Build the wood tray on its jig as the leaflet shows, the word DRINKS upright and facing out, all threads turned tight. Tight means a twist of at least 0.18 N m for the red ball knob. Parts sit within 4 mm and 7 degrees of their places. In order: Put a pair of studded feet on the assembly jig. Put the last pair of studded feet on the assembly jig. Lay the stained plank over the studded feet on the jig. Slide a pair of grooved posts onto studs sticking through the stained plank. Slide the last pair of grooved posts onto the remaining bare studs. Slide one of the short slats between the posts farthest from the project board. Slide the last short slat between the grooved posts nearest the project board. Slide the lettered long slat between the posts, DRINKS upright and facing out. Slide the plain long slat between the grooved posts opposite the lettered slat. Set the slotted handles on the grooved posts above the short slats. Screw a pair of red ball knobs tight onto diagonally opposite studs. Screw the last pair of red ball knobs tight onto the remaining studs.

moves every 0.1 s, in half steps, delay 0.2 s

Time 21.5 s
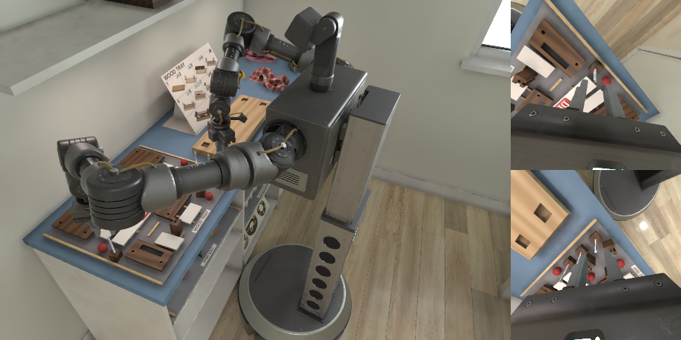C542 R474704494500600500562500421030e488609548 L397704401500600500402500478030e438620360

R500522500500498500500 L502520500500496500500
R502542502 L504542502500492500500
R500558502 L504558500
R500558502 L502560500
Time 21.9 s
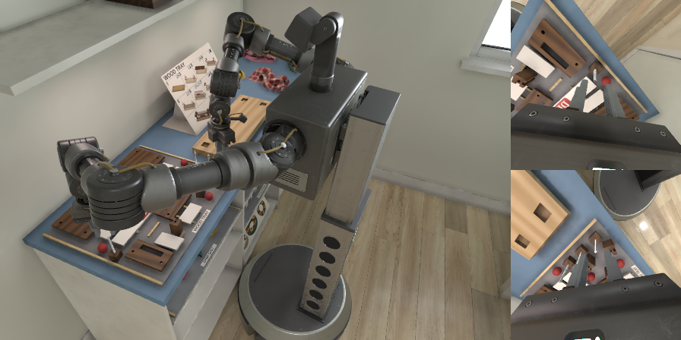C542 R474705494500600500562500421030e487610548 L397705401500600500402500478030e438621360

R500550500 L500548500
R500534500 L500534502
R502516500 L502516502
L502504500
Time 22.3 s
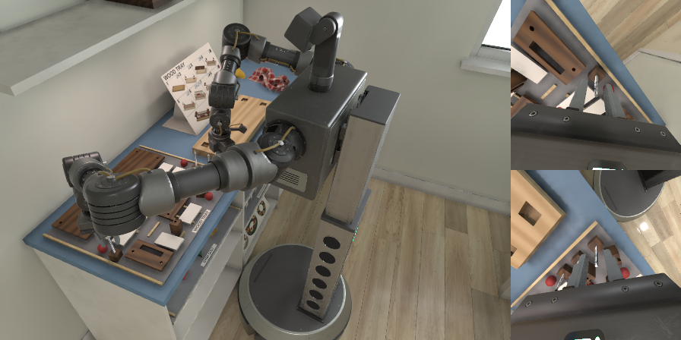C542 R474718495501600500563500422030e485619547 L397717401500600500403500475030e436626360

hold
R500500500500500502470 L500500500500500500470
L500500500
hold
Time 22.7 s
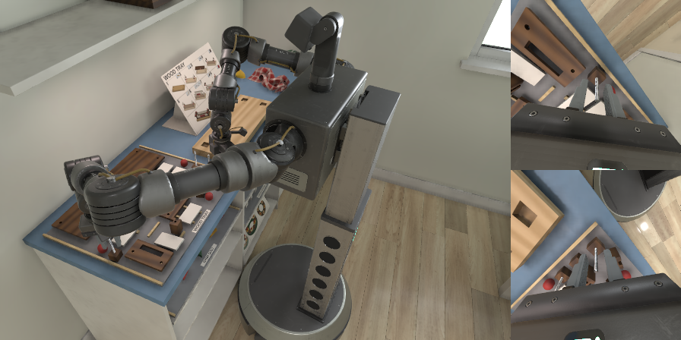C542 R474720495500600500563500422030e484621547 L397719401500600500403500475030e436627361

hold
hold
hold
hold
